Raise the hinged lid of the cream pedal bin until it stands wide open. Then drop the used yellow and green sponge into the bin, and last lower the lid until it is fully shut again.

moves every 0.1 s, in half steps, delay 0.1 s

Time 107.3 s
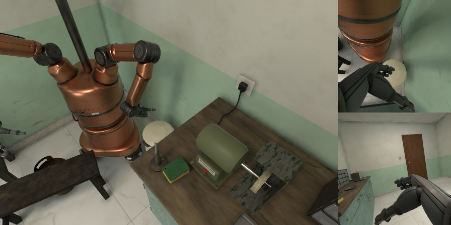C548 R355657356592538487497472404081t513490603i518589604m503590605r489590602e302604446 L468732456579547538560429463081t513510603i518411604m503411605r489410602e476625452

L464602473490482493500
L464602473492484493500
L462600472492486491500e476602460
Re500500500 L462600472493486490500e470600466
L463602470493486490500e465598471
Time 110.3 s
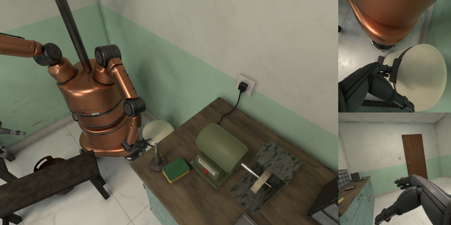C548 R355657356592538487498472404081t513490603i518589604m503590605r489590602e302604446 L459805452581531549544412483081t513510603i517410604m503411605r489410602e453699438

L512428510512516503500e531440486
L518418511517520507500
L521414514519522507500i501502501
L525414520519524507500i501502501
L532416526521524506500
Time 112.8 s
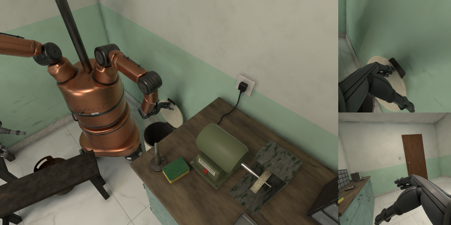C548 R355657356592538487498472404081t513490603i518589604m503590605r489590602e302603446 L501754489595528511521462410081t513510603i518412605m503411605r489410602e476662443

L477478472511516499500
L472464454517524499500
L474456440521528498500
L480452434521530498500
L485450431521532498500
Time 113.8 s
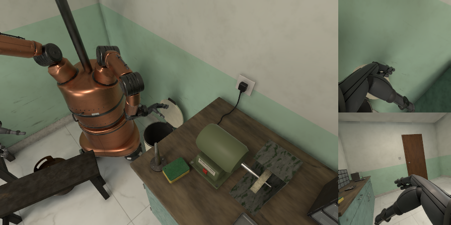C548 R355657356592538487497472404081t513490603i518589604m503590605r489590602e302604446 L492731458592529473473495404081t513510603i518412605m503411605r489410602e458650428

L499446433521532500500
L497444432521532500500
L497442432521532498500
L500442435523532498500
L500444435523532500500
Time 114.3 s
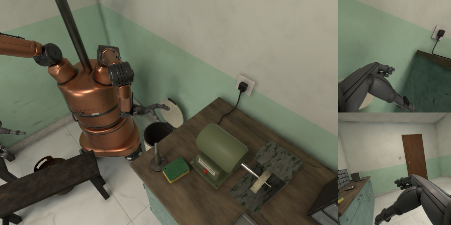C548 R355657356592538487497472404081t513490603i518589604m503590605r489590602e302604446 L491716438581537453446514417081t513510603i518412605m503411605r489410602e449634426

L499444437521532500500
L499442437521532500500
L499442437523532500500
L501444440523530498500
L500444442521530498500
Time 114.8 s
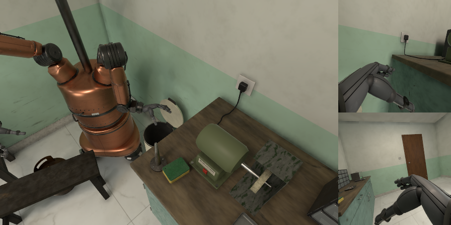C548 R355657356592538487498472404081t513490603i518589604m503590605r489590602e302604446 L491701421564549441424529441081t513510603i518412605m503411605r489410602e443616433

L500444442521532498500
L502444442523532498500
L502444442523532498500
L503446445523530498500
L503446447523530498500
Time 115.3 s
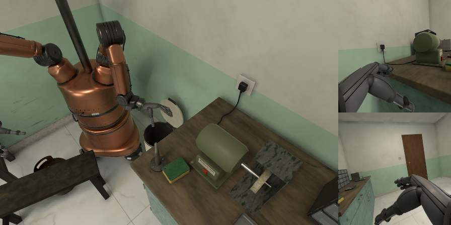C548 R355657356592538487498472404081t513490603i518589604m503590605r489590602e302604446 L490687405547561436412539473081t513510603i518412605m503411605r489410602e442599446

L503448447523532498500
L503448447522532496500
L502450449522530496500
L502452449522530496500
L504454449523532494500
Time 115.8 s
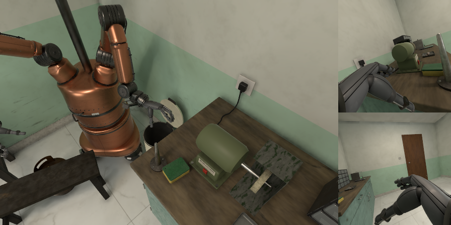C548 R355657356592538487498472404081t513490603i518589604m503590605r489590602e302604446 L491674390530574440410543508081t513510603i518412605m503411605r489410602e443590461

L507456448524532495500
L507456448524530497500
L506458450522530496500
L509462448521532493500
L511466447521532493500
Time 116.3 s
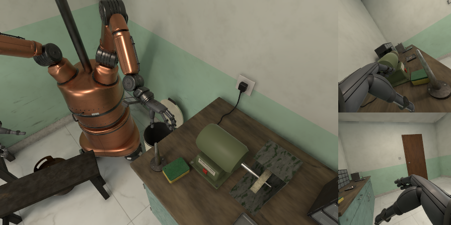C548 R355657356592538487498472404081t513490603i518589604m503590605r489590602e302604446 L492663376517585450420541543081t513510603i518412605m503411605r489410602e443587467

L513470448521530493500
L515474448521532492500
L519482447521532492500
L523492448521532492500
L527502451521532492500
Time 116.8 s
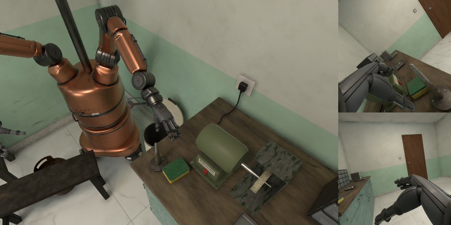C548 R355657356592538487497472404081t513490603i518589604m503590605r489590602e302604446 L496656362511593464440535572081t513510603i518412605m503411605r489410602e441590458

L531512457521530493500
L533522464519530493500
L532528470517532490500
L527524479515526492500
L519520485510518495500
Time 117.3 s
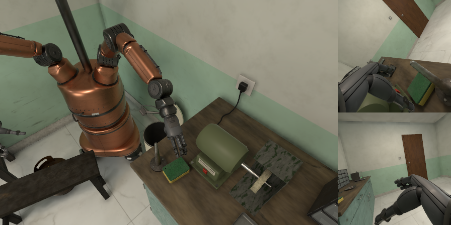C548 R355657356592538487497472404081t513490603i518589604m503590605r489590602e302604446 L505662352510597479467523592081t513510603i518412605m503411605r489410602e449603446

L509510492505510497500
L502502499
hold
hold
hold
hold
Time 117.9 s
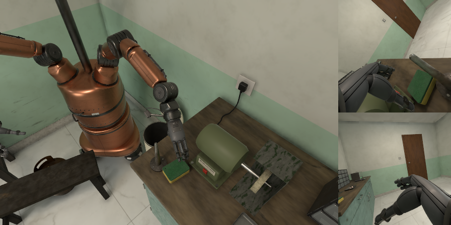C548 R355657356592538487498472404081t513490603i518589604m503590605r489590602e302604446 L506664350511598482473520594081t513510603i518412605m503411605r489410602e452609443

L500498500
L500496500
hold
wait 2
L504518495499500502500
L506540487501500504500
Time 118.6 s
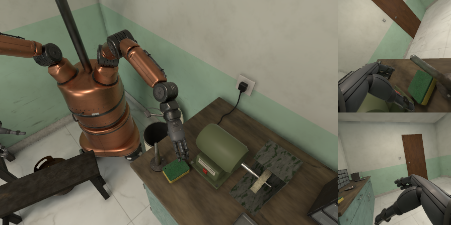C548 R355657356592538487498472404081t513490603i518589604m503590605r489590602e302604446 L506663350511598482473520594081t513510603i518412605m503411605r489410602e452609443

L510562480500500508500
L509570476500500508500
L509568482500500506500
L506558487499500504500
L504548495499500502500
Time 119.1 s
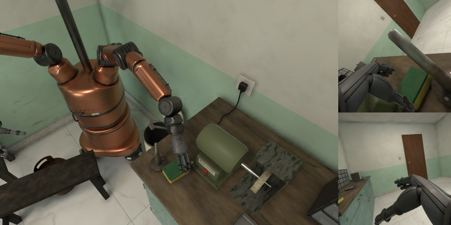C548 R355657356592538487498472404081t513490603i518589604m503590605r489590602e302604446 L508679345505598482472518594081t513510603i518412605m503411605r489410602e457621437

L501540498
L500530500
L500522500
L500512500
hold
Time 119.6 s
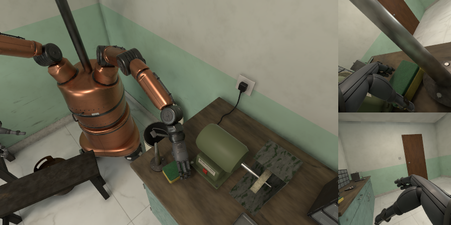C548 R355657356592538487498472404081t513490603i518589604m503590605r489590602e302604446 L509689344504598482472518594081t513510603i518412605m503411605r489410602e459626436

hold
Lt500495501i500505501m500506500r500506500
Lt500489501i500512501m500512500r500512500
Lt500486501i500511500m500512500r500512500
L499498502t500487500i500507499m500512500r500512500
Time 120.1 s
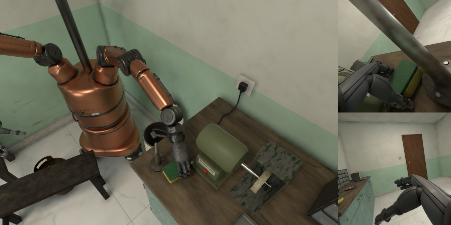C548 R355657356592538487498472404081t513490603i518589604m503590605r489590602e302604446 L509690344504598482472518594071t513503605i518421607m503419605r490418602e459626436

Lt500488500i500508499m500512500r500512500
Lt500497500i500502500m500501500r500506500
Lt500491500i500506500m500502500r500504500
Lt501485499i500509500m500503499r500503500
L500496500t501482499i500511500m500505499
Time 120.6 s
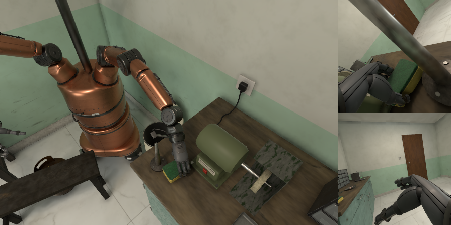C548 R355657356592538487498472404081t513490603i518589604m503590605r489590602e302604446 L509690344504598482472518594056t512495604i518425605m503427605r490430602e459626436

L500482500m500505500r500503500
L499464502t501486499i500510500m500506500r500504500
L500436508t501487498i500510499r500505500
L501416513t500487498m500506499r500505500
L500418515i499509499m500505499r500506500
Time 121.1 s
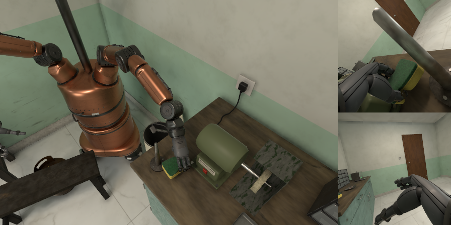C548 R355657356592538487498472404081t513490603i518589604m503590605r489590602e302604446 L509679345504598482472518594040t513486604i518433605m503433605r489434602e458622437

L500436515t500492499i500506500e487468509
L500464508t500494500i500505500m500503500r500505500
Lt500496500i500504500m500502500
Lt500496500i500503500
Lt500496500m500501500
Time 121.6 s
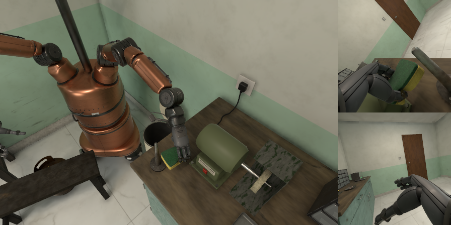C548 R355657356592538487498472404081t513490603i518589604m503590605r489590602e302604446 L509668347504598482472518594041t513488605i518433606m503435605r489437603e456616439

hold
Lt500495500i500503500
hold
L504496514502498501500t500491499i500505499m500502500
L510492536509498498500t500488498i500506499
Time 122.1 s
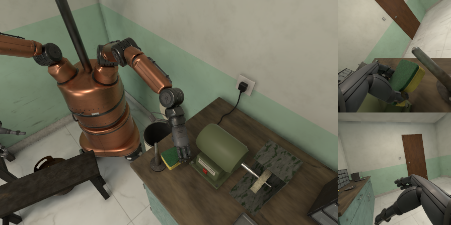C548 R355657356592538487498472404081t513490603i518589604m503590605r489590602e302604446 L509668348504598482472518594045t513491605i518432606m503434605r489438603e456616439

L508486565513498498500m500503499
L497484589518496497500
L483486601520494497500
L471492606521492498500
L466498605519492499500
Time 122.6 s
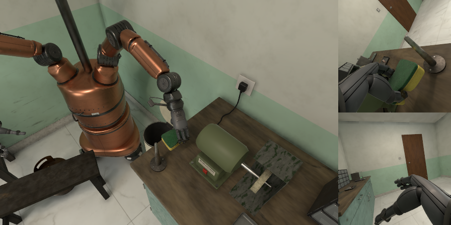C548 R355657356592538487498472404081t513490603i518589604m503590605r489590602e302604446 L508665369506600497468505595040t513487604i518434605m503435605r489438603e452602449

L462506602516490501500
L463516600516490501500
L463528598516488501500
L465540594514486502500e475470543
L468552591512486501500e480478534
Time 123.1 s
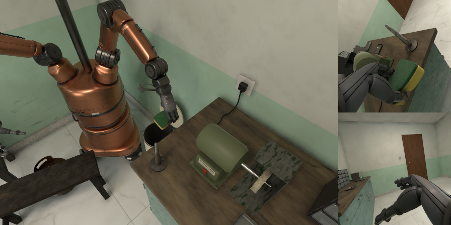C548 R355657356592538487498472404081t513490603i518589604m503590605r489590602e302604446 L498670397506599512459491591040t513487604i518434605m503435605r489438603e443587465

L475562586510486503500e488486521
L481572580508484502500
L485580573506482502500
L487588567506480502500
L490592562504480501500
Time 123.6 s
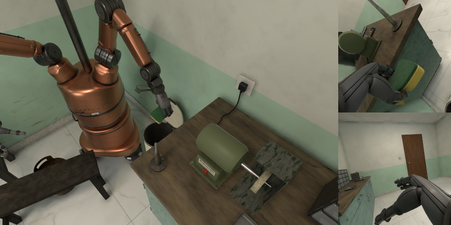C548 R355657356592538487498472404081t513490603i518589604m503590605r489590602e302604446 L492689420502598520445484582040t513487604i518434605m503435605r489438603e441584470

L493594558502478499500
L494596557502476499500
L493598552501476498500
L493598552499474498500
L492598550497472497500
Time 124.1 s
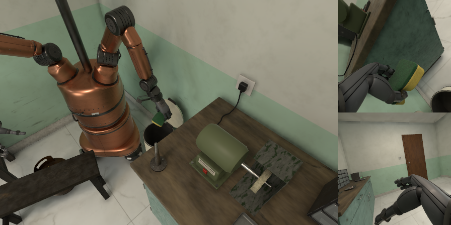C548 R355657356592538487497472404081t513490603i518589604m503590605r489590602e302604446 L490715435498598522429484568040t513487604i518434605m503435605r489438603e451593461

L490598549497472497500
L490600549497470495500
L490600549496468493500
L488600549496468491500
L486598548496466491500
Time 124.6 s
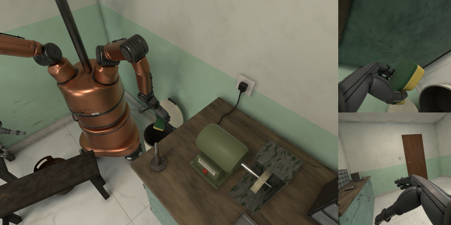C548 R355657356592538487497472404081t513490603i518589604m503590605r489590602e302604446 L487743449498598518412489545040t513487604i518434605m503435605r489438603e464616445

L484598547495464488500
L484596549496464486500
L482592547496464486500
L483588545496464484500
L481586543498464485500
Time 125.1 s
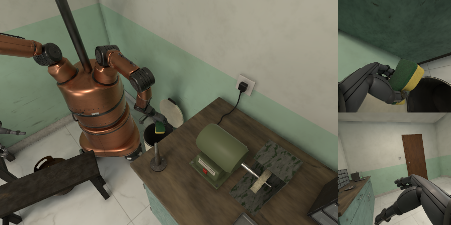C548 R355657356592538487498472404081t513490603i518589604m503590605r489590602e302604446 L483769461504599515401502514040t513487604i518434605m503435605r489438603e469650436

L480582540498466485500
L480580540499466483500
L480578540499466483500
L481576538501466484500
L481572536501466482500
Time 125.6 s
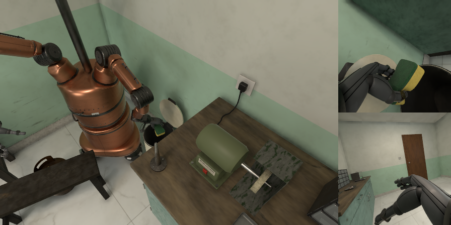C548 R355657356592538487498472404081t513490603i518589604m503590605r489590602e302604446 L478791473515598516403518481040t513487604i518434605m503435605r489438603e465680437

L479572536501466482500
L480562532501470484500
L484548527502476486500
L489530516502486492500
L496514507501494496500
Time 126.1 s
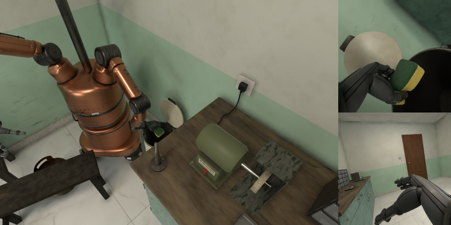C548 R355657356592538487498472404081t513490603i518589604m503590605r489590602e302604446 L473808481524594523416532457040t513487604i518434605m503435605r489438603e459701444

L499502502
hold
hold
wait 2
L502500499
hold
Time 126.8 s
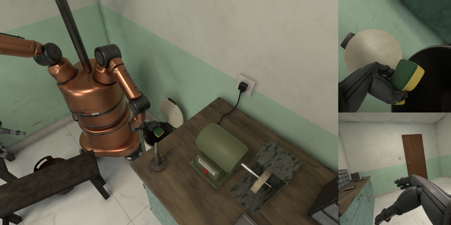C548 R355657356592538487498472404081t513490603i518589604m503590605r489590602e302604446 L473809482525594524417533456040t513487604i518434605m503435605r489438603e458703445

hold
L500500500
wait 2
Lt500498501i500499501m500497501r500497500
Lt500510502i500489501m500487501r500486500
Lt500517500i500483500m500482500r500481500
Lt500515499i500486499m500484499r500483499
